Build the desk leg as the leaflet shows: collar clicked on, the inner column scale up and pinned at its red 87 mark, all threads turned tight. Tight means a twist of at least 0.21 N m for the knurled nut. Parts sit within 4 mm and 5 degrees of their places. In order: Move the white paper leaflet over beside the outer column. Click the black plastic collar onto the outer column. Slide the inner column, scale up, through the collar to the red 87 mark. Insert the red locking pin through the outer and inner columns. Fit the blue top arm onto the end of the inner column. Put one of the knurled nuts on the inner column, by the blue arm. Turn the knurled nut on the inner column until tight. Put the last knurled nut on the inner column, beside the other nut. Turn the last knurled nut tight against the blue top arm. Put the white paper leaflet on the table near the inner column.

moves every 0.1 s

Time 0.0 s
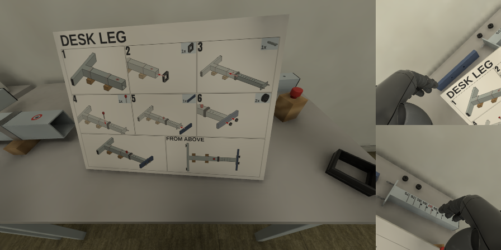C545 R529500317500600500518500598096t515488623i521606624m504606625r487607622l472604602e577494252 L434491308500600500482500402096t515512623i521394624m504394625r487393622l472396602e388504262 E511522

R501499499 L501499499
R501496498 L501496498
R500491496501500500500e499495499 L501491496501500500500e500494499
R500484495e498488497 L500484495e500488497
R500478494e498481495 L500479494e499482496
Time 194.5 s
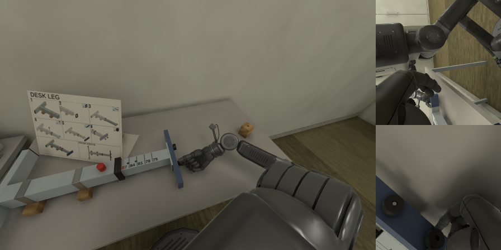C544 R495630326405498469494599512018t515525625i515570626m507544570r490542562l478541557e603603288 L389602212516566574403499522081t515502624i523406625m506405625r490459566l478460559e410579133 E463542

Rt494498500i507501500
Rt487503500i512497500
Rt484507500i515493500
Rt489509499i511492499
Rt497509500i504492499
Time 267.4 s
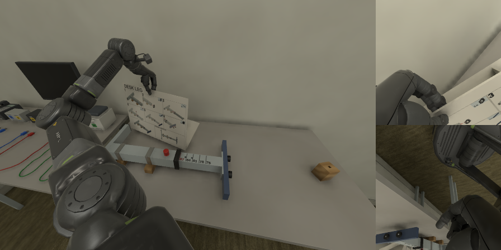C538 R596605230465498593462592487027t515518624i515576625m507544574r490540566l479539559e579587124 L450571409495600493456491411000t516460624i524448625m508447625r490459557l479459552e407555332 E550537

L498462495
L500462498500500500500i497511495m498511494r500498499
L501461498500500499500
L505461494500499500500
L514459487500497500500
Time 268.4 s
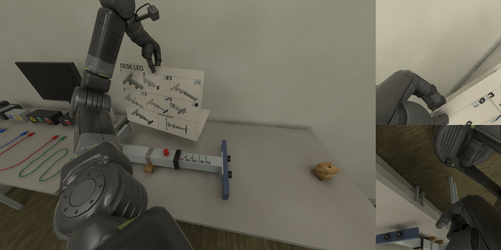C538 R596605230465498594462592487027t515518624i515576625m507544574r490540566l479539559e578587124 L463540395496600494460493409000t516460624i524448625m508447625r490457556l478459551e422551343 E550537

L530492475e503489499
L529493475e501487498
L534493470499499500500e503484499
L540493465499498500500e506479500
L543493461e508476500
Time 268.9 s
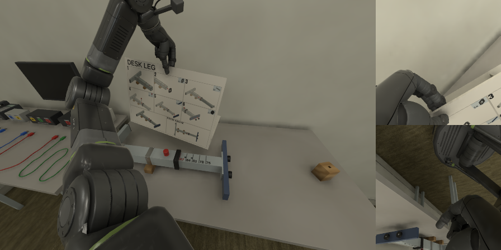C538 R596605230465499593462592487027t515518624i515576625m507544574r490540566l479539559e579587124 L481537378495600493462491408000t516460624i524447625m508447624r490457556l478459551e423544343 E550537

L544494459499498501500e511476501
L543495458499498501500e515475502
L543496458499497500500e519474503
L542497458500497500500e522472502
L542498458500496500500
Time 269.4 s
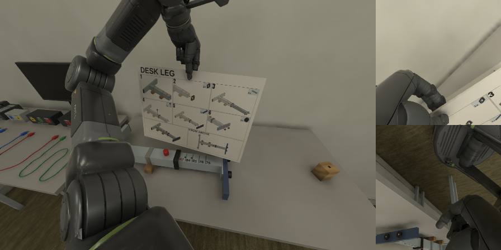C538 R596605230465499593462592487027t515518624i515576625m507544574r490540566l479539559e578587124 L502535357494600493466491406000t516460624i524447625m508447625r490457556l478459551e431531344 E550537

L541499457499496500500
L541500457499495500500
L541501456499495500500e533465494
L540502456500494500500e532461488
L538503456500493500500e535463486
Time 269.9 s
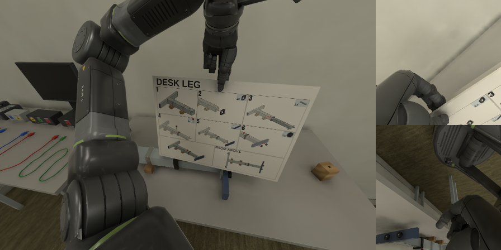C538 R596605230465498594462592487027t515518624i515576625m507544574r490540566l479539559e578587124 L521536335494600492475491404000t516460624i524448625m508447625r490457556l478459551e447514342 E550537

L537504456500493500500e540467485
L537505456500492499500e540464478
L537506457500492499500e541465473
L537508456500491499500e545469472
L536509456500491499500e549477473
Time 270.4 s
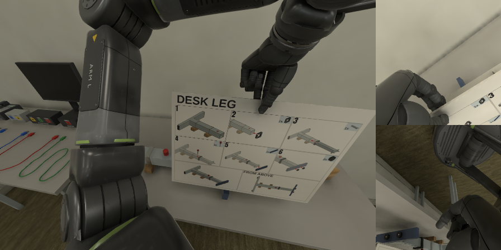C538 R596605230465498594462592487027t515518624i515576625m507544574r490540566l479539559e578587124 L538539315495600492487491401000t516460624i524447625m508447625r490457556l478459551e467497331 E550537

L536511457500490499500e551481471
L535513457500490499500e551486468
L534516458500489499500e550490466
L533518458501489499500t502477490i497510496m497512493e550495464
L532521459501489499500e549499463
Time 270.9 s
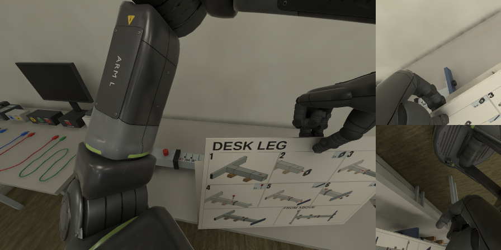C538 R596605231465498594462592487027t515518624i515576625m507544574r490540566l479539559e578587125 L557548291498600493507493400000t516460624i524447625m509447624r490457556l478459551e492491315 E550537

L532524459500489499500e548504462
L529530463500488499500e548513469
L526535467500489499500e550526482
L518537477500491499500e545535497
L511537487500494499500e537537506
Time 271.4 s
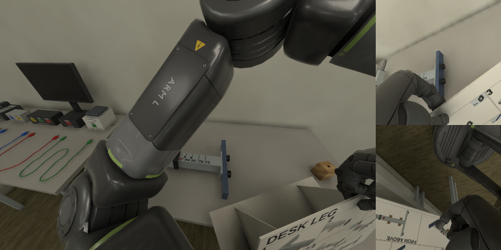C538 R596605231465498594462592487027t515518624i515576625m507544574r490540566l479539559e578587125 L569565275500600494525494403000t517459624i524447625m509447624r490457556l478459551e516499303 E550537

L504532496e525532510
L500526500499499500500e515523509
L497518509496499500500e503513514
L497512517493500499500e492504519
L497508524491500499500e484498522
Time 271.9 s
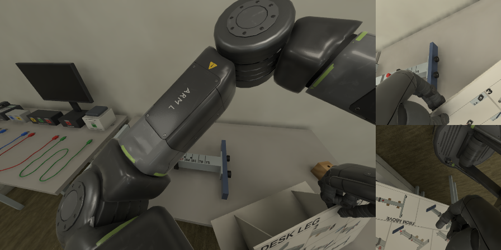C538 R596605231465498593462592487027t515518624i515576625m507544574r490540566l479539559e578587125 L570576277501599489527489404000t517459624i524447625m509447624r490457556l478459551e521510310 E550537

L496507526490500499500e483500523
L496507526490500499500
L497508525490500499500
L497509524491500499500
L497510524491500499500
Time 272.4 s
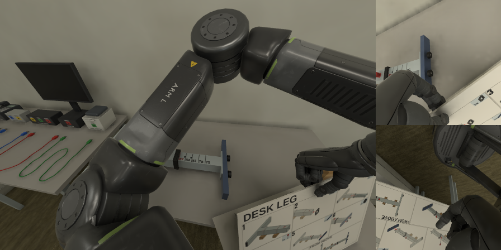C538 R596605231465498594462592487027t515518624i515576625m507544574r490540566l479539559e578587125 L569580289503596471526472408000t517459624i524447625m509447625r490457556l478459551e513512323 E550537

L497509521492500500500
L498507518493500500500
L499504511495500500500
L499502506
hold
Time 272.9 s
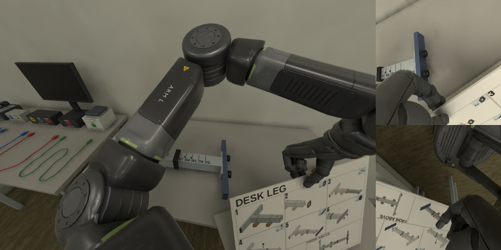C538 R596605230465498594462592487027t515518624i515576625m507544574r490540566l479539559e578587124 L569583295503593463526463411000t517459624i524447625m509447625r490457556l478459551e508517331 E550537

hold
L498500500
Lt502478490m496513492
hold
L496499499
L492497496502502500500
L485496495502504501500
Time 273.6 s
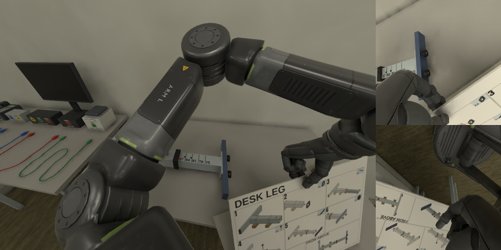C538 R596605230465498594462592487027t515518624i515576625m507544574r490540566l479539559e578587125 L568583294503593463526464410000t517460624i524447625m509447625r490457556l478459551e508517331 E550537

L478496497502506501500
L474497500500507500500
L472498502500507500500
L474499506500506500500e479495510
L477499512500505501500
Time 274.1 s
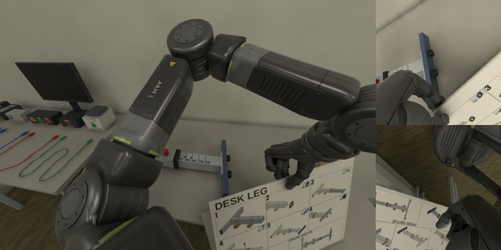C538 R596605231465498593462592487027t515518624i515576625m507544574r490540566l479539559e578587125 L556582294499594465516466407000t517460624i524447625m509447624r490457556l478459551e500515335 E550537

L483499519499504501500
L489499524
L494499528500501500500
L497499529
L499499529
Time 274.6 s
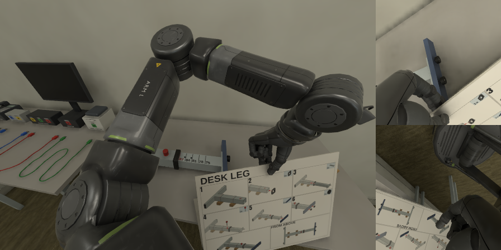C538 R596605230465498594462592487027t515518624i515576625m507544574r490540566l479539559e578587124 L551583305498594465512465407000t517460624i524447625m509447624r490457556l478459551e490517341 E550537

L499499528
L500499528
L500499528
L500499528t501478490i498509496
L500499528
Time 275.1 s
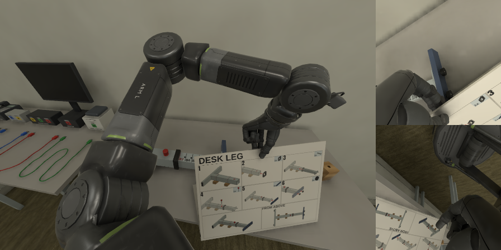C538 R596605230465498594462592487027t515518624i515576625m507544574r490540566l479539559e578587124 L551583318497594465512465407000t517460624i524447625m509447624r490457556l478459551e484521345 E550537

L500499526
L500500521
L500501516499500500500
L499501511
L499501507498500499500
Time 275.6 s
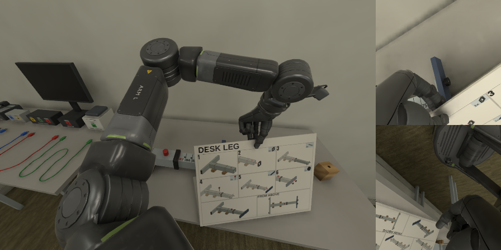C538 R596605230465498594462592487027t515518624i515576625m507544574r490540566l479539559e578587124 L551583328497593464512464407000t516460624i524447625m509447624r490457556l478459551e481523347 E550537

Le498499500
hold
L500499500
hold
hold
L499499501
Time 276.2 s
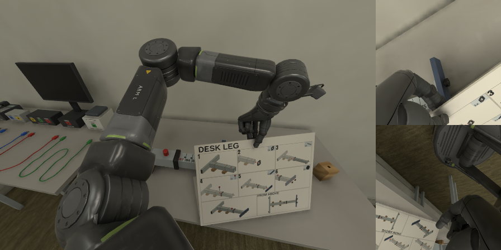C538 R596606230465498594462592487027t515518624i515576625m507544574r490540566l479539559e578587124 L552584329498593463512463408000t516460624i524447625m509447624r490457556l478459551e480523347 E550537

hold
hold
L498500501
L497500501
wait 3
L497498501501499501500
